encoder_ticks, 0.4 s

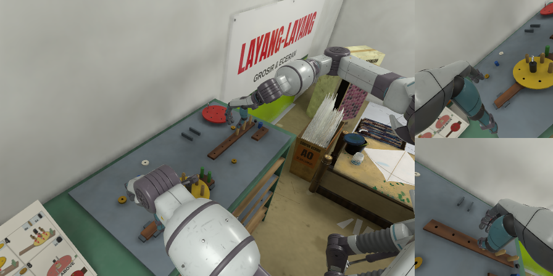R joints 112 53 -94 117 44 -80 88, 738 -210 952, 5 0 -100, 95 -31 5, 23, tips 21 37 153, 34 80 155, 9 80 154. L joints 98 64 -66 89 84 -60 -4, 812 419 1002, -1 0 -100, -90 44 0, 119, tips 21 14 152, 34 -129 154, 9 -130 155. Torso joints 441. Base. Camera 499 808 1677, 27 -73 -63, -92 -39 7
3324,2652,981,3375,2549,1138,3047,23,21,37,153,34,80,155,9,80,154,3162,2779,1295,3064,3007,1368,2004,119,21,14,152,34,-129,154,9,-130,155,441,0,0,2048

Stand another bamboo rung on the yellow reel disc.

3311,2695,985,3384,2538,1107,3076,23,21,36,153,34,80,155,9,80,154,3164,2779,1295,3065,3006,1367,2006,119,21,14,152,33,-130,154,9,-130,155,441,0,0,2048
